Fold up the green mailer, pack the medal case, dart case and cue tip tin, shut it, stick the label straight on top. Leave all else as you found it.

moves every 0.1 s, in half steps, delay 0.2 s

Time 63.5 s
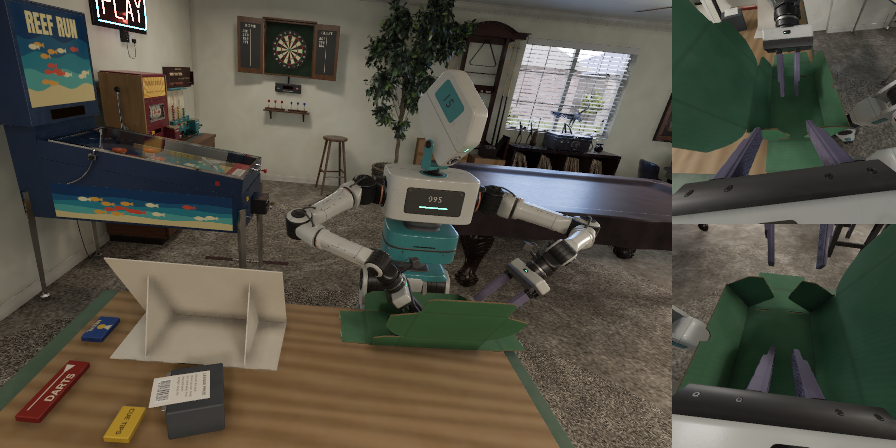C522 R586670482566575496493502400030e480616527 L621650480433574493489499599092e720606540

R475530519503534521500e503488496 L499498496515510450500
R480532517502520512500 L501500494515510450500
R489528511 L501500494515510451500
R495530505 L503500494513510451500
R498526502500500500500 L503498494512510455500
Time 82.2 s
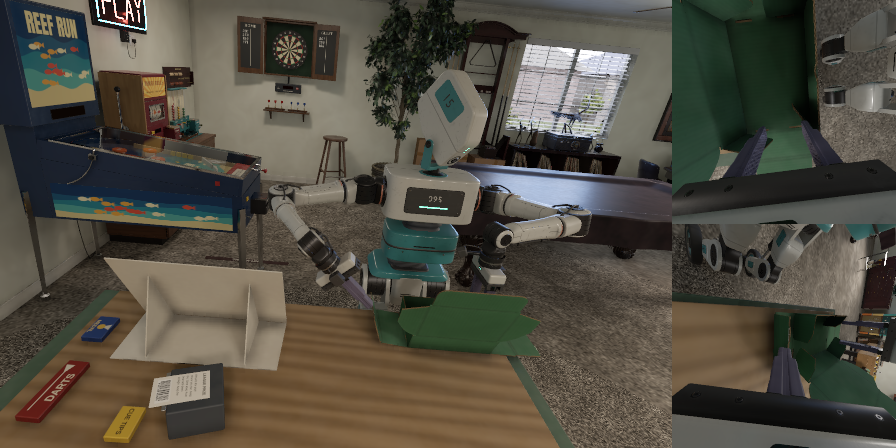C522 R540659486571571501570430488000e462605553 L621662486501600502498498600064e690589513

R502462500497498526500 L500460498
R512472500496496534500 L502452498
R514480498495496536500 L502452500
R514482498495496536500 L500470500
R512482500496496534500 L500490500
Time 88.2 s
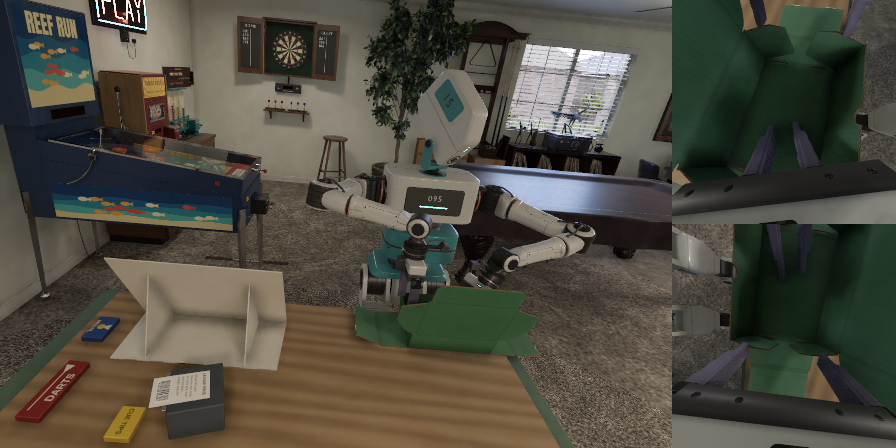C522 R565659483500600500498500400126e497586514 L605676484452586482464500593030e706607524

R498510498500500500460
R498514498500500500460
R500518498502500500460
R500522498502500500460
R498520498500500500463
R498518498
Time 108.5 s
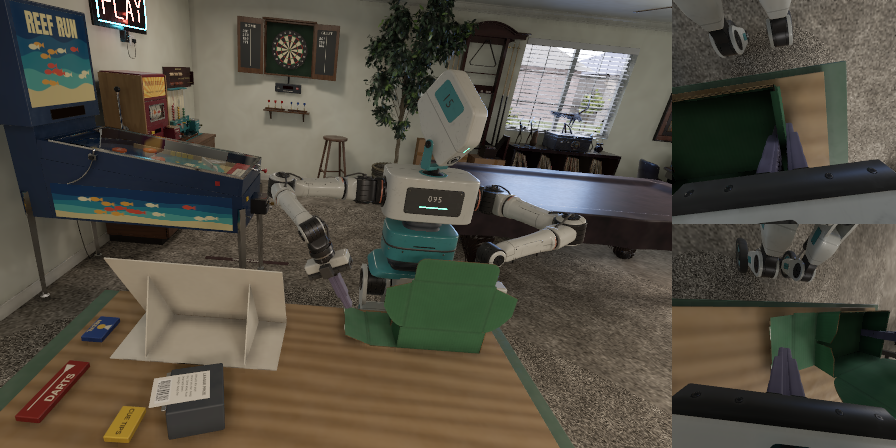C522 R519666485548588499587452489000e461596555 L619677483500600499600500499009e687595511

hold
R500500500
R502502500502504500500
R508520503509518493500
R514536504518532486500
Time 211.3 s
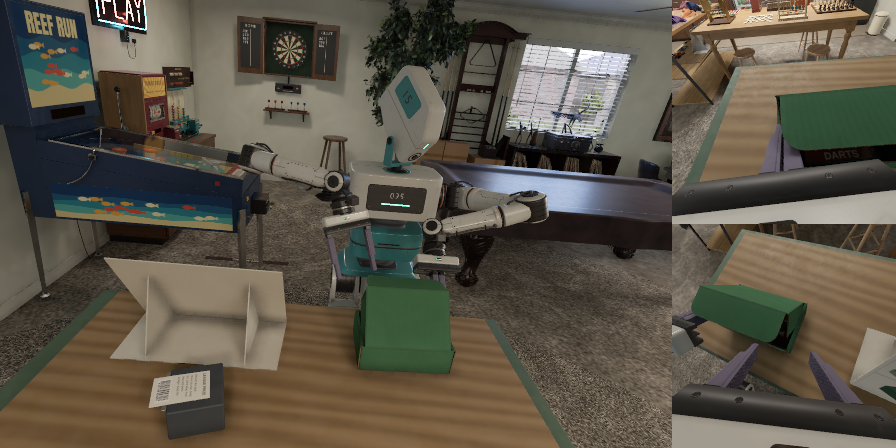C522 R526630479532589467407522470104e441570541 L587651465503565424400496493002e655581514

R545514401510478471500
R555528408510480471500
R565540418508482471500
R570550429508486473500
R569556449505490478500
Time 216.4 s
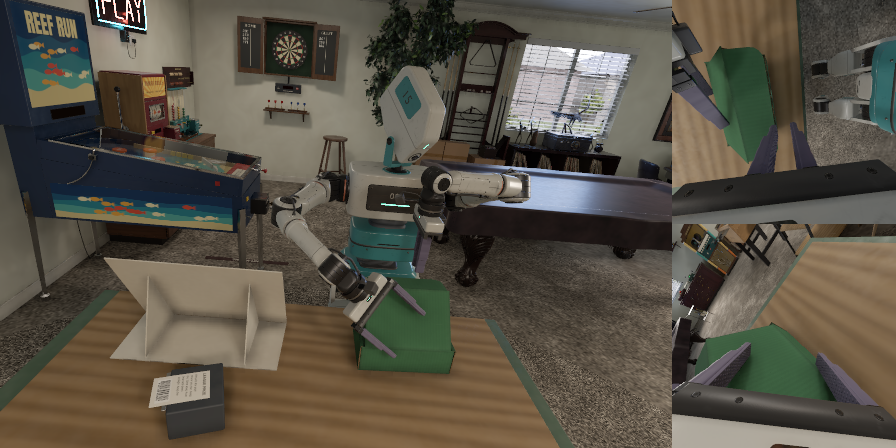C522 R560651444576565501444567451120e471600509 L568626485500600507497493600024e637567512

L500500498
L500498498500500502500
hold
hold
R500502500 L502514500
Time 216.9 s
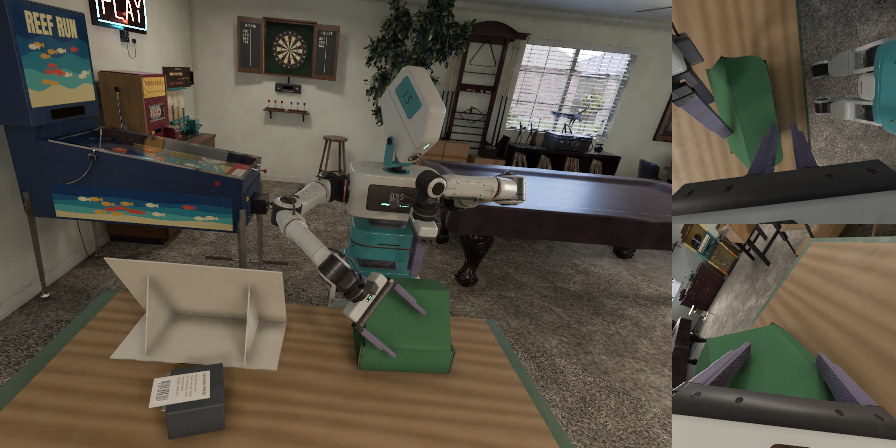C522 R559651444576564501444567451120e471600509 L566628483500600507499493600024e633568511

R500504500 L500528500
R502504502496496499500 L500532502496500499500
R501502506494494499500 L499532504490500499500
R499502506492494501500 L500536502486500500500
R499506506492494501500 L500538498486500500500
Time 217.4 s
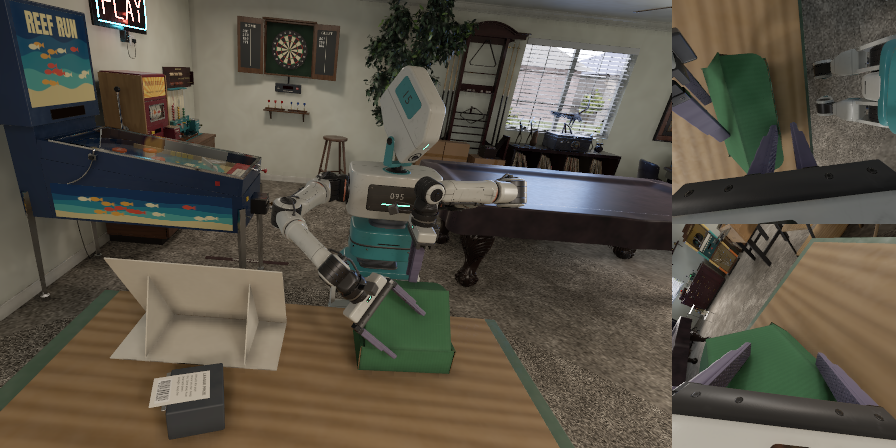C522 R560651444577564501445567449120e471600509 L566633484500600505499495600024e634570510

R499508506492494501500 L501538494486500500500
R499510506494494501500 L501538490484500500500
R501510504496494501500 L502530486484500500500
R502508502496496501500 L500522482484500500500
L501514480484500500500
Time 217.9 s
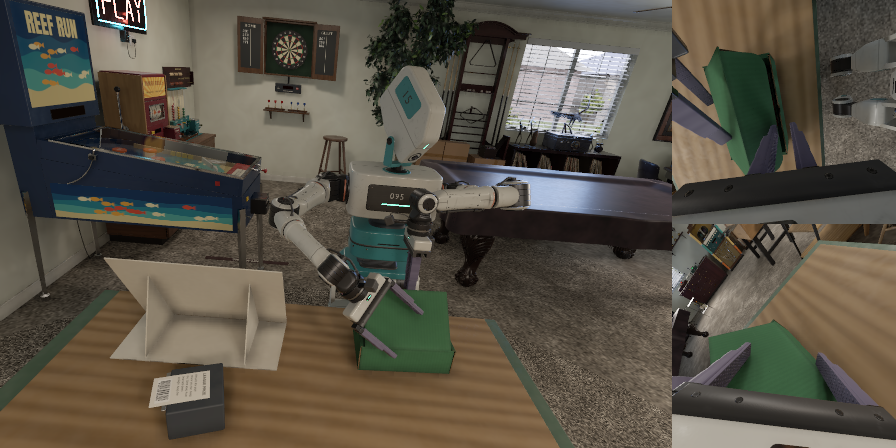C522 R559652445577564500448563443120e470601510 L566643483500600490499510600023e638572510

R499506504 L500510482484500500500
R499510506496494501500 L501514492486500500500
R499514508490490501500 L500522502488500500500
R499516510488490502500 L499526504488500498500e498494502
R499516510490490503500 L499528504488500498500
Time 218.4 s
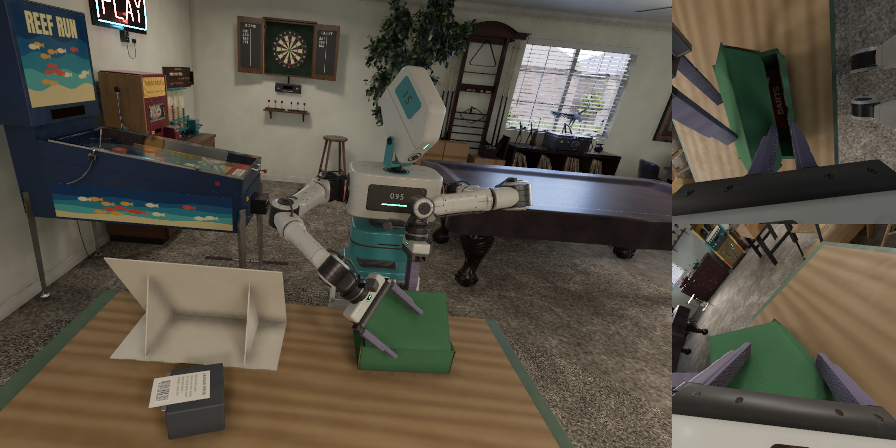C522 R560653446577564501449562440120e470601510 L566648480500597477499523597023e639572511

R499518508490490503500 L499528504488500500500
R501520506492490503500 L501528504488500500500
R501520506492492501500 L502524502490500499500
R499518508492494501500 L502522502492500499500
R497516506494494503500 L500520502492500499500
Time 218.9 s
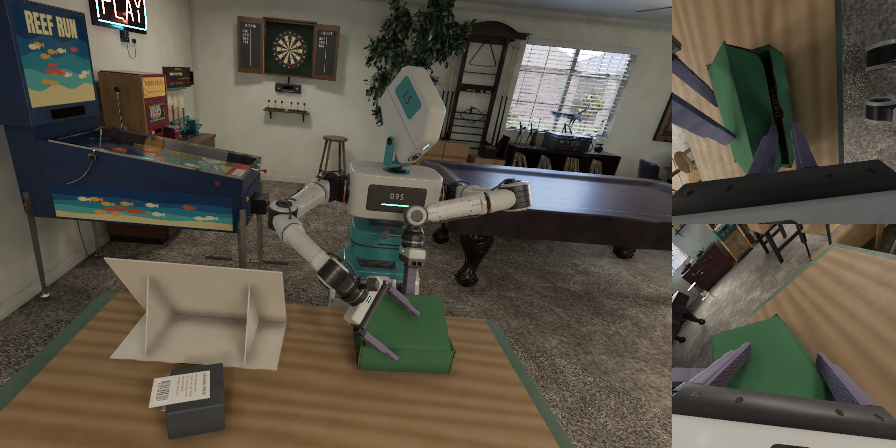C522 R560656447577563501455556430120e468604510 L566657482500594466499534594023e638573510

R497516504494494503500 L500514500
L500508500
hold
hold
hold
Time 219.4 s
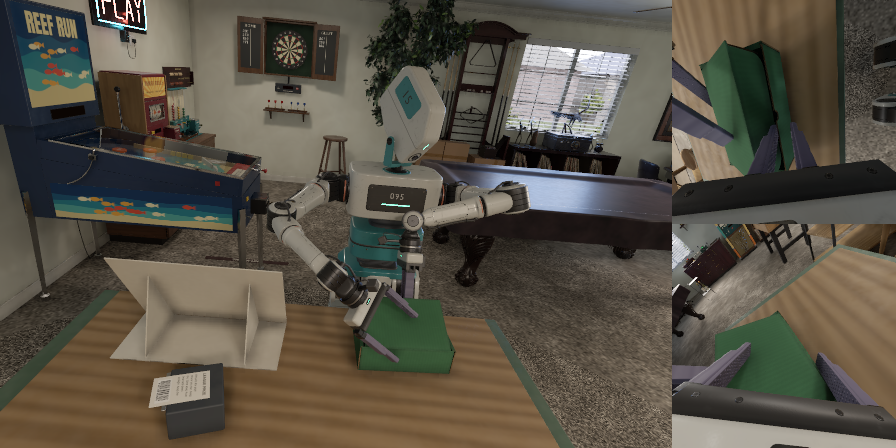C522 R560657448577563501457554427120e468605511 L566660483500593463499537593023e637574509

R497508504496496503500 L504480517498500500500
R499508506492494503500 L509462536
R499508508488490502500 L517454541
R499506508484486502500 L526454536
R499506510478482501500 L537456523
R498508512473478503500 L545460510
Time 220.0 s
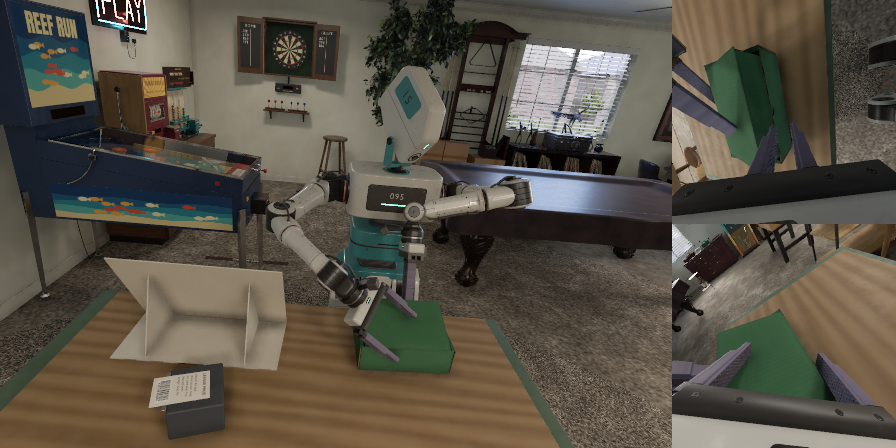C522 R560658449577564501460550423120e467605511 L568654489500592462499538592024e640570512

R500510512471476502500 L550462507
R501512510472478500500 L548464506
R499514508478482501500 L528478504e528486520
R497516504486488500500 L508492499
R500514500
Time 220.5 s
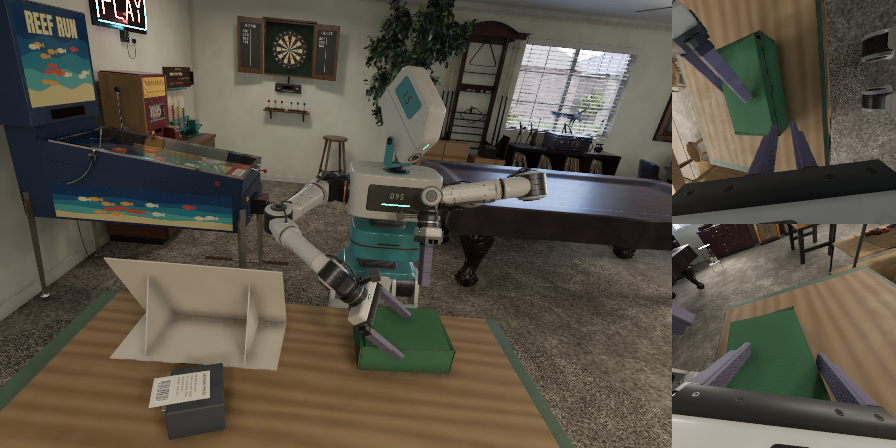C522 R560659452577564501476530408120e465607512 L580642493500592462499538592024e653566519

R500514500
R500508500498500502500
hold
hold
hold
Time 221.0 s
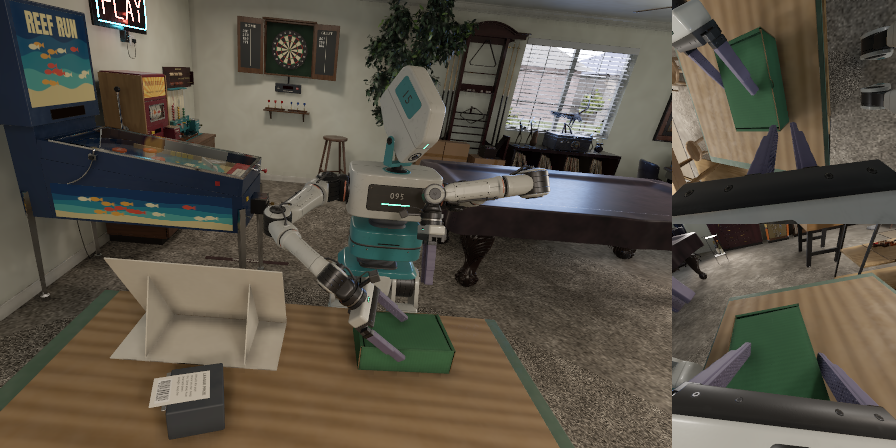C522 R560662453577564501481524405120e464609513 L581641492500592462500538592024e654564520

R492482499 L534492490500482514476
R484458498500502500500 L567484483502466529500
R469430492502510500500 L583482481503462535500
R449418487506518499500 L581482481504462533500
R438418480510532497500 L579482480506462531500
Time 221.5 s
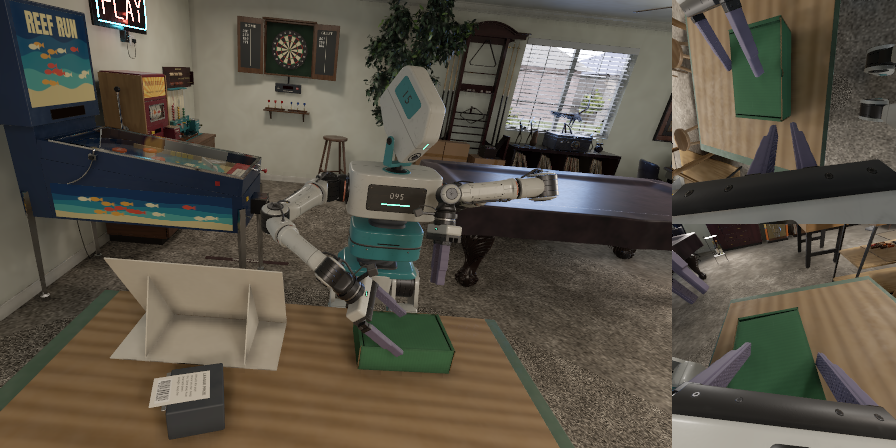C522 R556654452577564499478525406120e461605514 L593639489492592463475534590022e671570529

R441424474515546494500 L577482480508462531500
R447430471517552490500e450454542 L579482480508462531500
R453434472518554488500e458454539 L580480478510462532500
R457434474518554486500 L580480478510462532500
R457434476519552482500 L575482480510464530500
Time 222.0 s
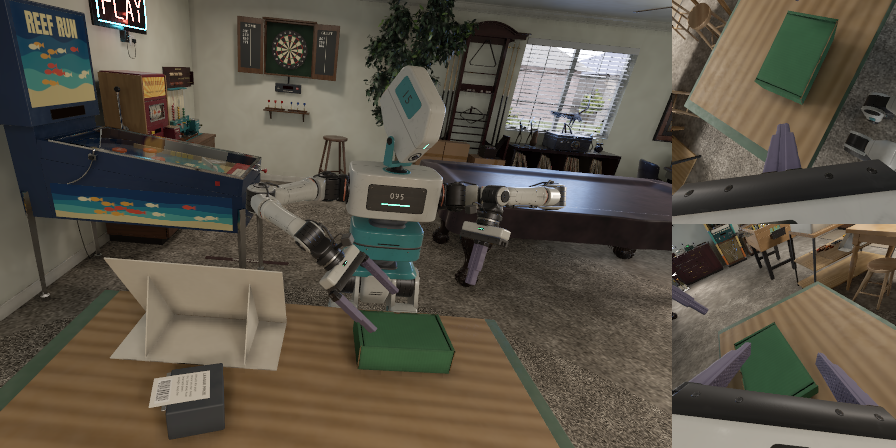C522 R542635446576561478448537423120e450595522 L612634484478590464439517578000e689581547

R455432476517550478500 L546490488508478517500
R453432476517550476500 L515498496
R449434475518548474500
R447436475516546470500
R441436474514546468500
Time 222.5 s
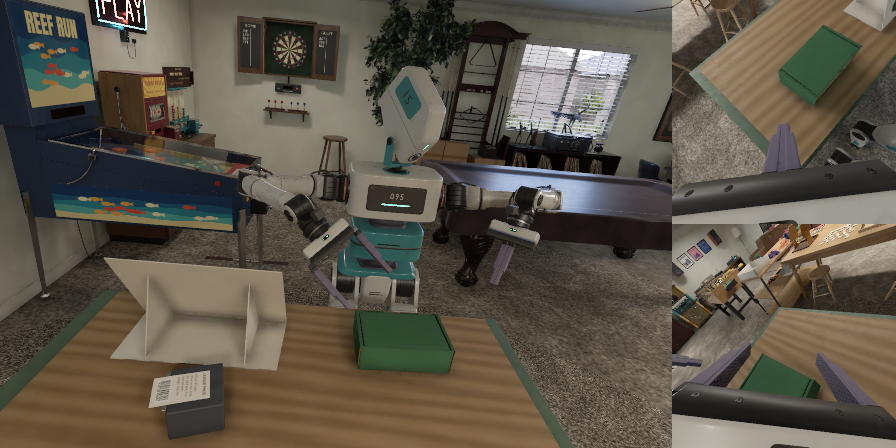C522 R529616440570553452429559463120e441586533 L625631481470588464423500564000e695588559

R431438471515546466500
R422442467515542464500
R414448464513542461500
R404452461511540461500e484496532 L500500500
R406456461509536463500
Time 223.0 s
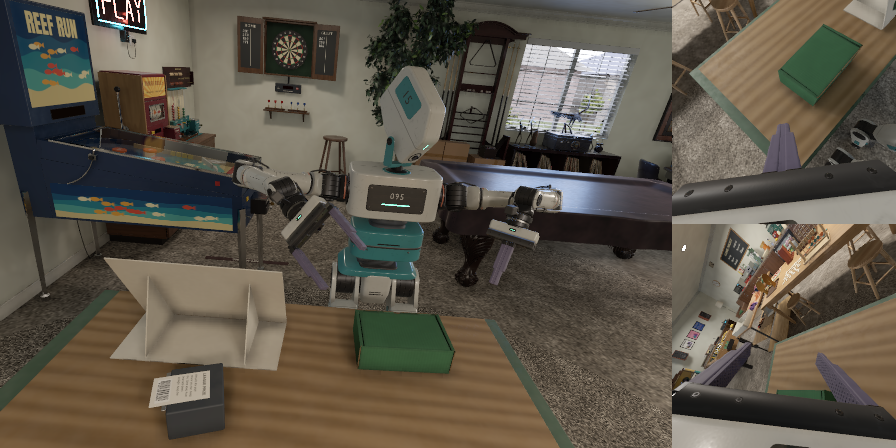C522 R510599432560540431445583501120e435582543 L625631481470588464423500564000e695588559

R439472476505522476500
hold
R498500498500502500500
hold
hold
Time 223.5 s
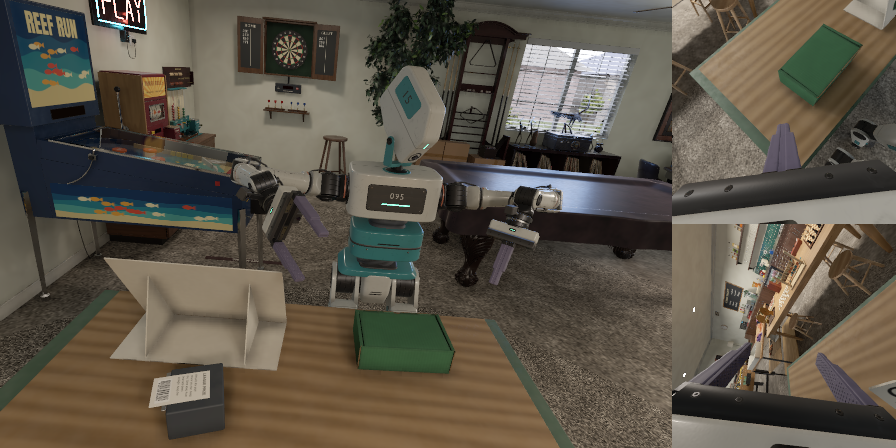C522 R495592425552532421466593516120e432582548 L625631481470588464423500564000e695588559

R502500500500500500460
R502500500500500500460
R500500500500500500460
R500500502500500500460
R500500500500500500460
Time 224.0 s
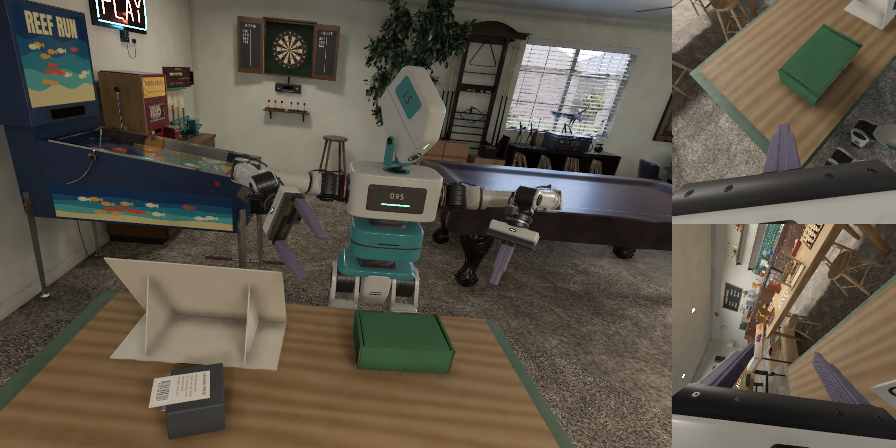C522 R495592425552532421466593516097e432582548 L625631481470588464423500564000e695588559

R500500500500500500460
hold
hold
hold
hold
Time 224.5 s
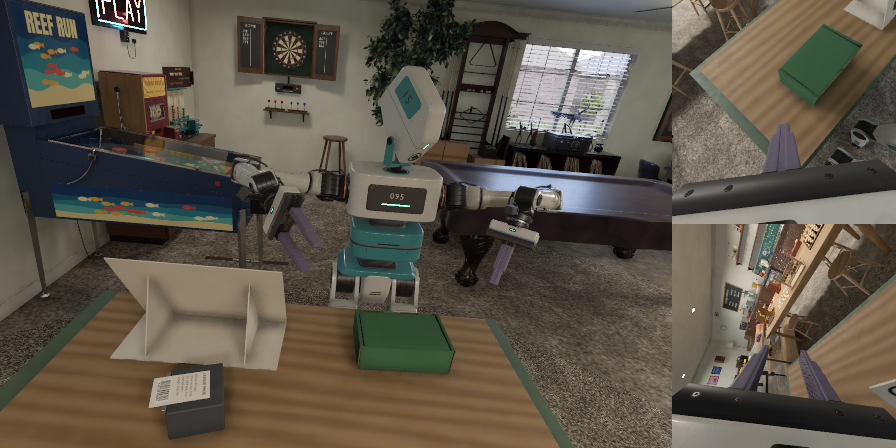C522 R495592425552533421466593516046e432582548 L625631481470588464423500564000e695588559

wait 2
B500500501
B500500506
B500500513
B500500520
B500500526
R502500498 L502500500 B500500533
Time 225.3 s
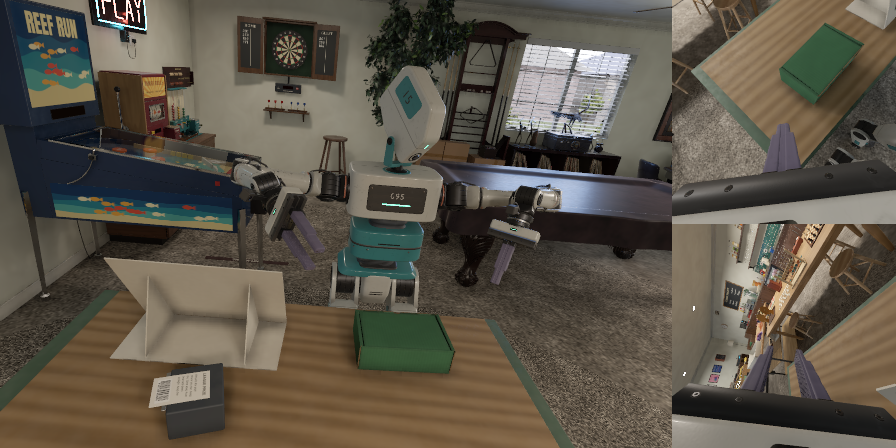C522 R498592424553532422466593515040e433582546 L627631482471588463422500563000e695588562

B500500539
B500500545
B500500551
R502500500 B500500556
B500500561
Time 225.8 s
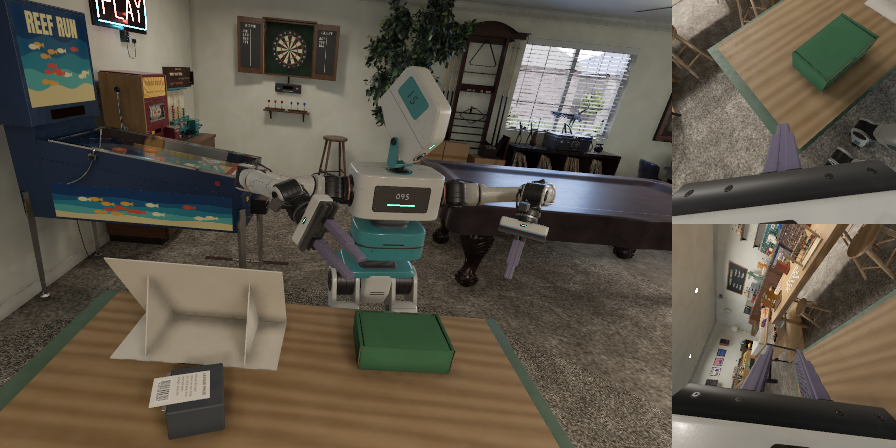C522 R521592417563533430464593511040e441582529 L641631492476588460414500552000e699588580

L502500502500498500500 B500500565
B500500569
B500500573
B500500576
B500500578
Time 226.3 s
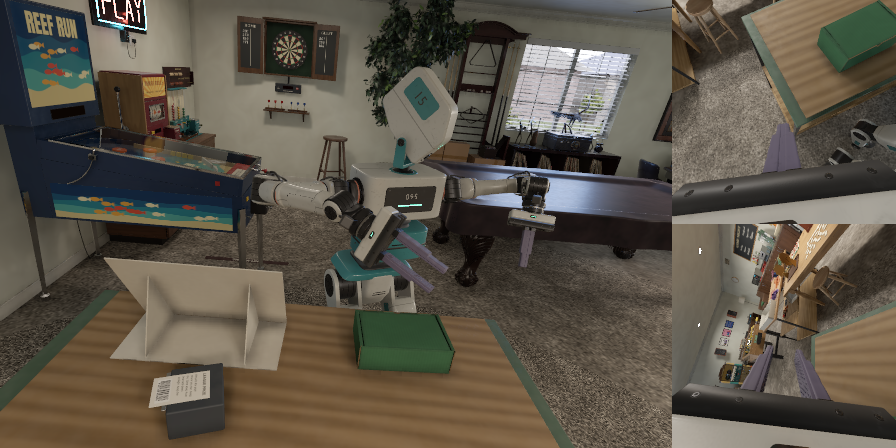C522 R565592413578533447463593502040e460582502 L663631514487588455404500529000e698588613

B500500580
B500500582
B500500584
B500500584
R502498502 B500500583
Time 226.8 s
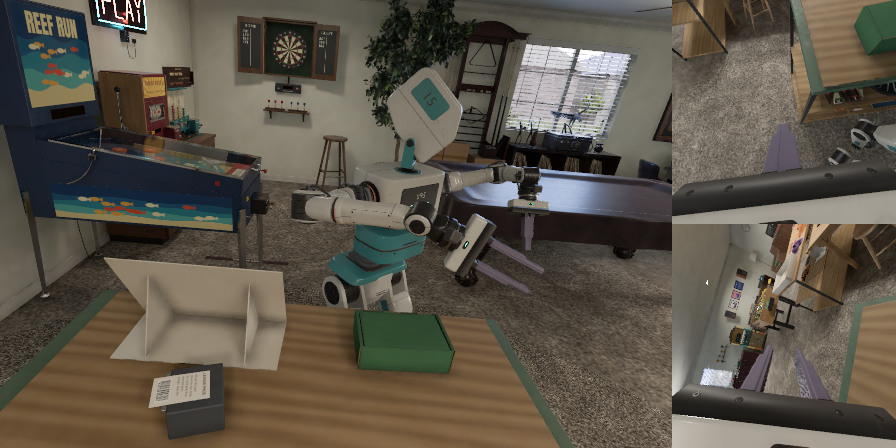C522 R619592422590533472464593491040e492582476 L682631549501588453400500499000e686588654

B500500582
R500500500 B500500581
B500500580
B500500577
B500500574
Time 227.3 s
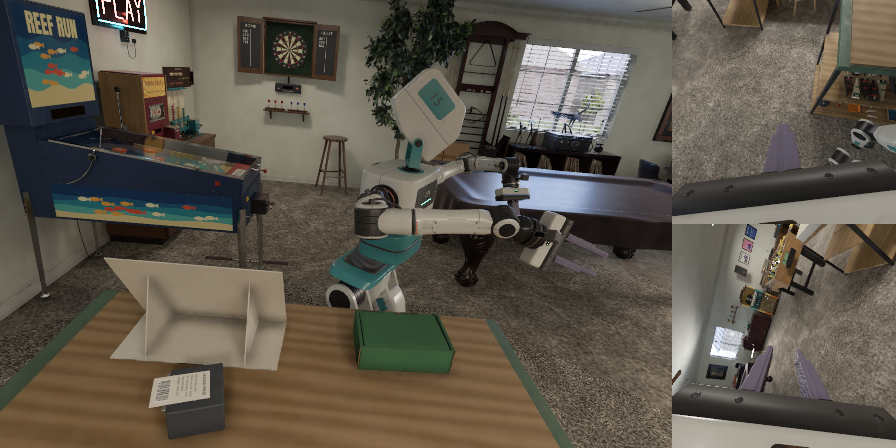C522 R674592453594533505469593479040e541582459 L690631593517588456406500465000e654588696

B500500571
B500500567
R498500500 B500500562
R498500498 B500500557
L500500498 B500500553
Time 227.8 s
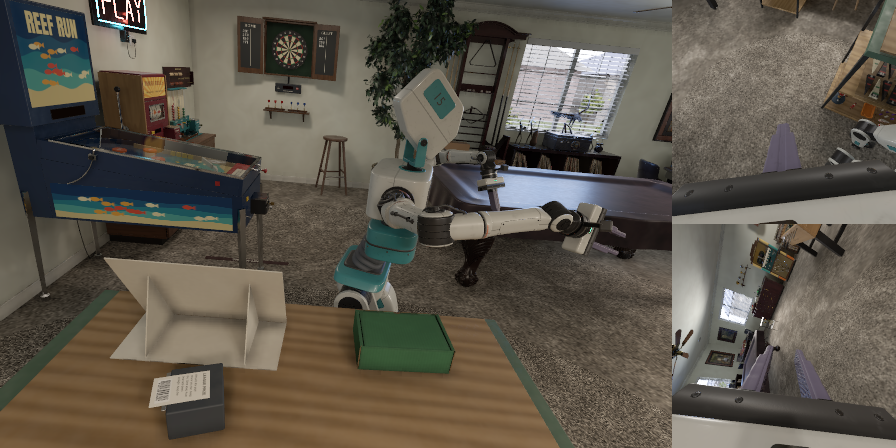C522 R708592489589533531476593471040e577582458 L686631628528588462419500441000e624588717

B500500547
B500500541
R498500498 B500500535
B500500529
B500500523
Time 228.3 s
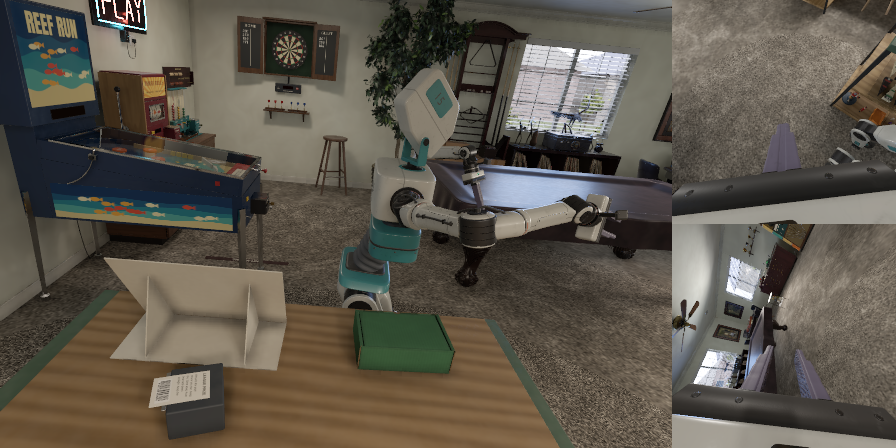C522 R724592515583533545481593467040e597582462 L678631649534588468431500428000e605588725

L500500498 B500500516
R498500498 L500500498500502500500 B500500509
B499500503
B496500500
L500500500 B490500499
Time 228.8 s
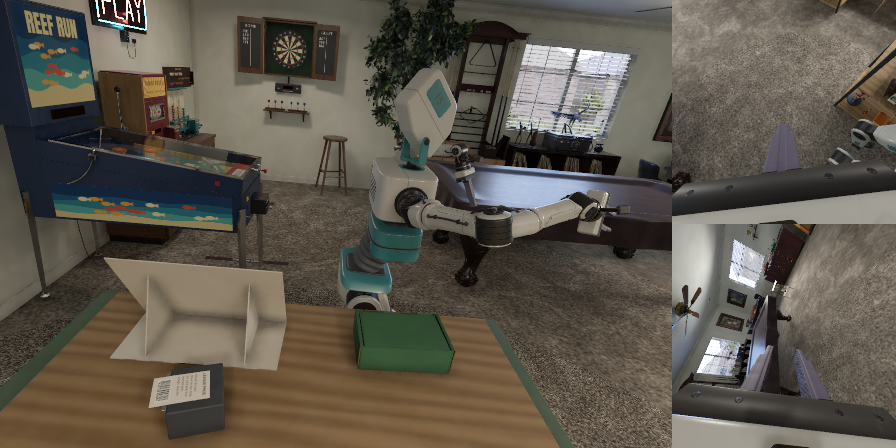C522 R729592528579533552484593466040e607582465 L673631657536588470436500423000e595588728

B483500500
B477500500
B472500500
B466500500
B461500500
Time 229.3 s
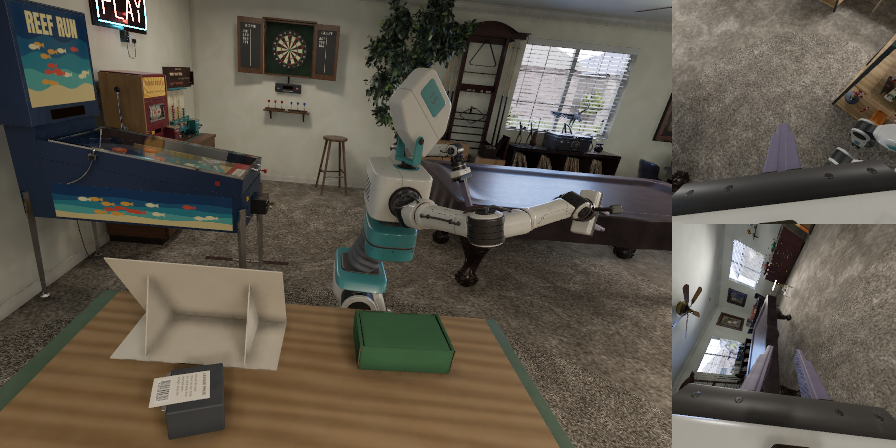C522 R722592527579533552484593466040e600582465 L667631657536588470436500423000e589588727

B456500500
B451500500
B447500500
B443500500
B439500500
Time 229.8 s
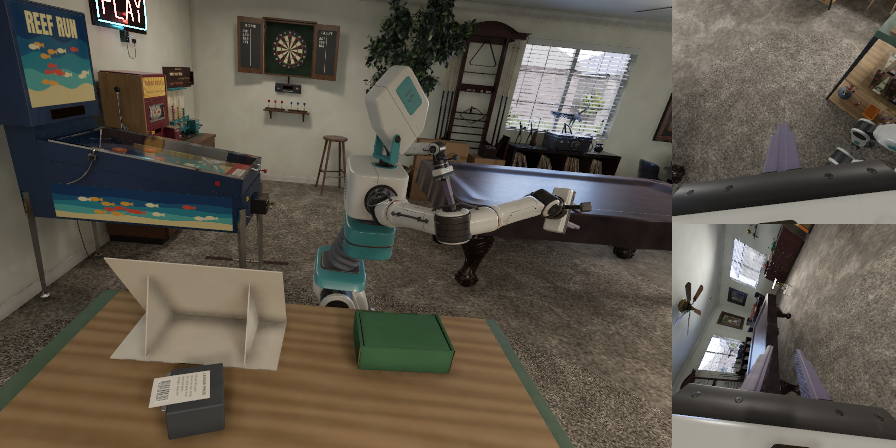C522 R700592527579533552484593466040e577582465 L645631657536588470436500423000e566588727

B436500500
B434500500
B432500500
B430500500
B428500500
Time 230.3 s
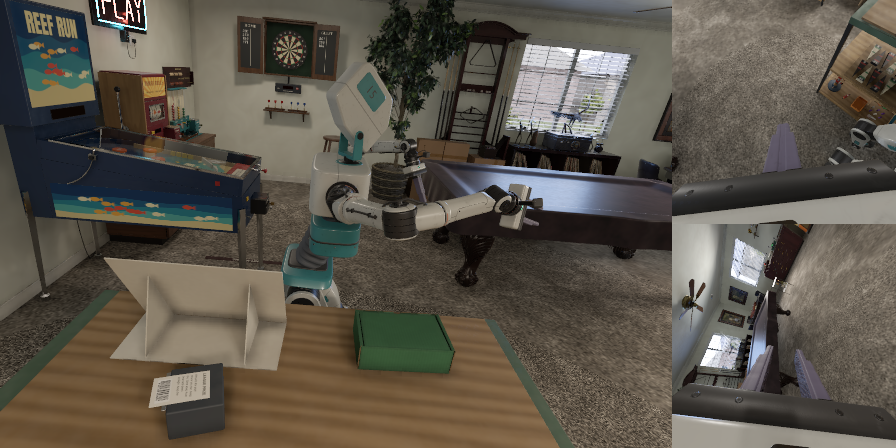C522 R666592527579532552484593466040e543582465 L610631657536588470436500423000e532588727

B427500500
B427500500
B428500500
B429500500
B430500500
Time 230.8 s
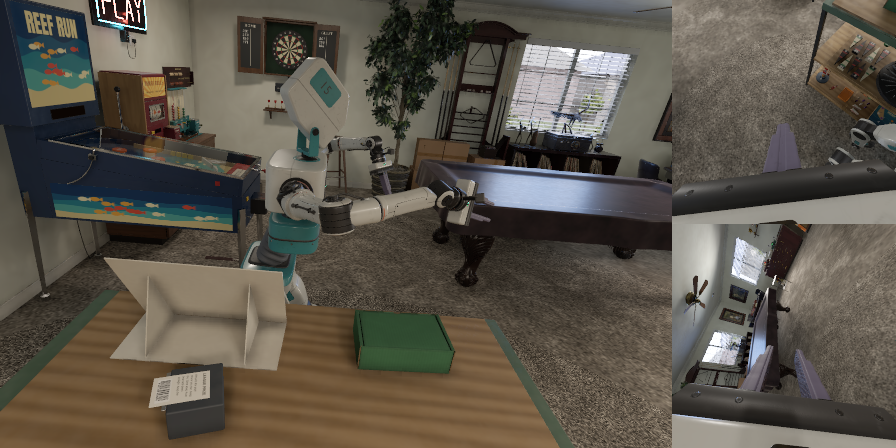C522 R622592527579532552484593466040e496582464 L567631657536588470436500423000e484588727

B432500500
B434500500
B436500500
B440500500
B444500500
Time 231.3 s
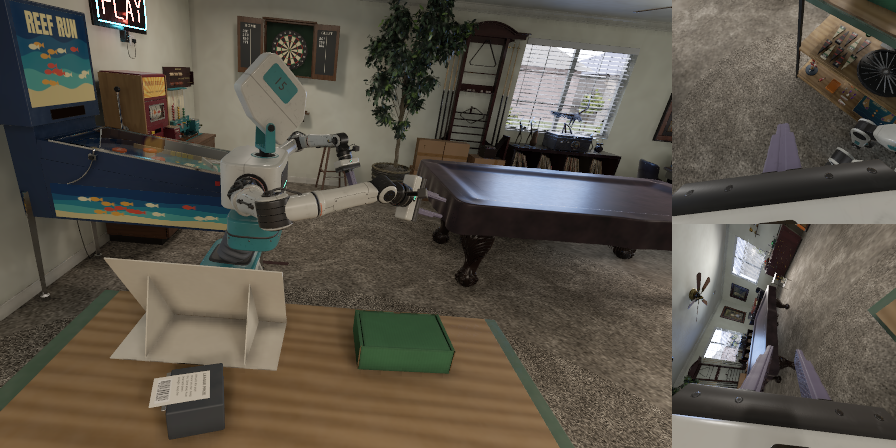C522 R588592526579532552484593466040e465582464 L532631656536588470436500423000e454588727

B448500500
B452500500
B456500500
B461500500
B467500500
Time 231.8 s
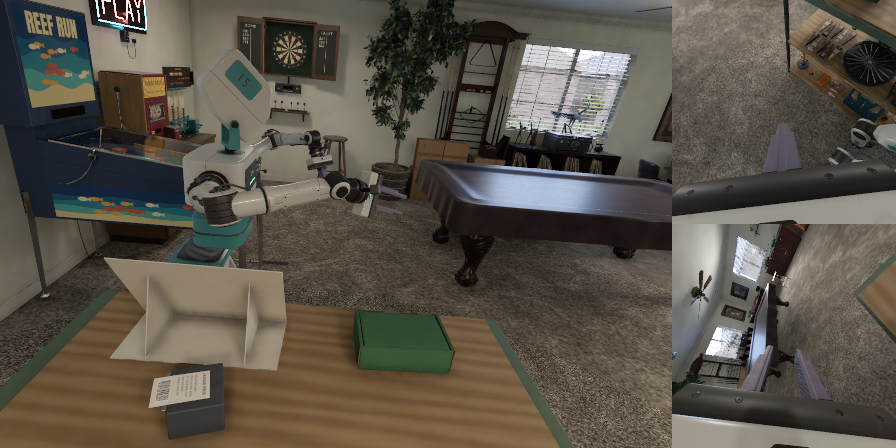C522 R557592526579532552484593466040e435582464 L502631656536588470436500423000e424588726

B473500500
B479500500
B485500500
B490500500
B496500499
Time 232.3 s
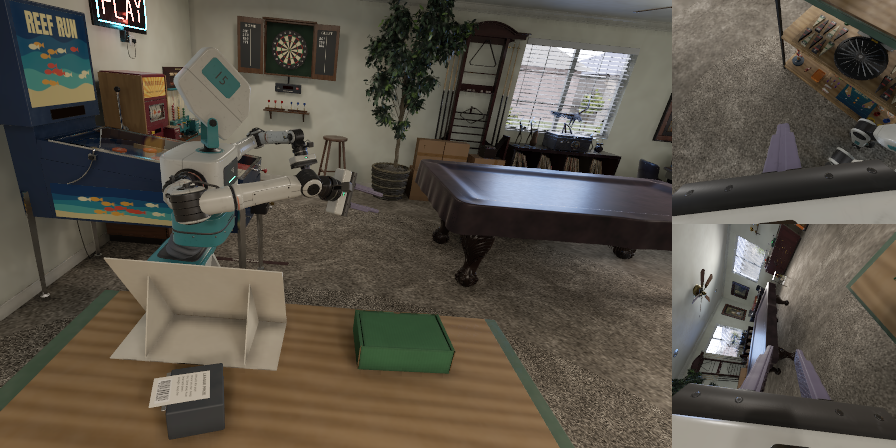C522 R540592526579532552484593466040e418582464 L485631656536588470436500423000e406588726

B500500494
B501500485
B500500474
R499498496 L500500498 B499500463
L500500498 B499500454
